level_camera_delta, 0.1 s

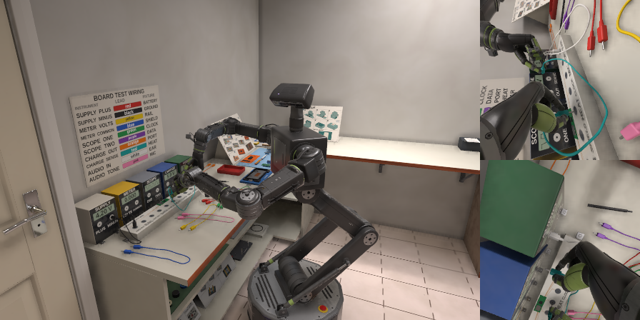R -297 561 1444, -61 55 -58, 27 82 50, 0, tips 15 36 125, 16 58 126, 7 44 64, -10 43 56, -22 42 51. L -323 594 1283, -73 68 10, -9 6 -99, 1, tips 15 -34 124, 16 -57 126, 7 -45 63, -10 -43 56, -22 -41 51. Base. Camera 665, -1 32 95, 100 2 0

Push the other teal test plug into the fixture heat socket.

R500500500500500500499t501511497i501489497m500500500r500500500l500500500 L500502501500500500499t500492498i501508497m500500501r500500501l500500500 B500500500
